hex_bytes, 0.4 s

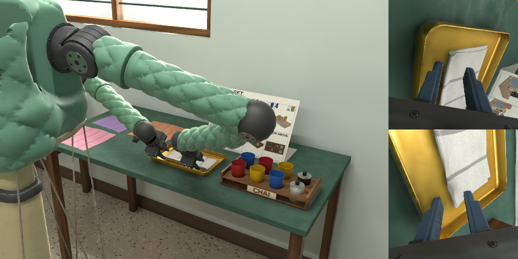R 26 806 1538, 34 76 55, 41 -65 64, 30. L -131 806 1638, 34 76 55, 40 -65 64, 30. Base. Camera 1626, 0 39 92, 100 -1 0

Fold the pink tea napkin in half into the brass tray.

7F889F6C29457FE803B9D7F98A16BF92D7EE7F1B9E800800800
